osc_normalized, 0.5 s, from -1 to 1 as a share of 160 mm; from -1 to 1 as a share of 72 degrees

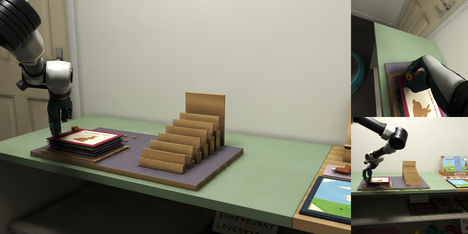R 291 -357 79, 0 1 -100, 84 54 0, 15, tips 15 33 124, 24 62 125, 6 65 125, -10 41 57, -21 40 52. Base. Camera -793 -989 400, 95 21 -23, 21 -98 -1

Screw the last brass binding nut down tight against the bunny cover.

[0.004, 0.009, 0.003, -0.001, 0.002, -0.600, 0.99, -0.001, -0.022, 0.005, 0.002, 0.010, 0.004, 0.003, 0.008, 0.003, -0.006, 0.007, -0.007, -0.003, 0.006, -0.007, 0.000, 0.000, 0.000]
